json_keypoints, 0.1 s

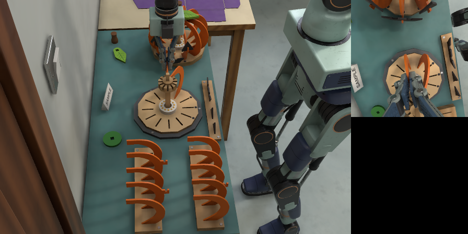R 473 -72 947, 1 6 -100, -99 13 -1, 3. Base. Camera 641 892 1848, -13 -63 -76, -98 19 1
{"arm": {"points": [470.9, -78.3, 1066.6, 484.1, -73.2, 946.8, 461.0, -70.1, 946.7]}, "base": [0.0, 0.0, 0.000]}

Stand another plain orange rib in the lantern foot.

{"arm": {"points": [471.1, -77.9, 1060.6, 482.5, -72.8, 940.9, 462.6, -70.3, 940.8]}, "base": [0.1, 0.0, 0.000]}
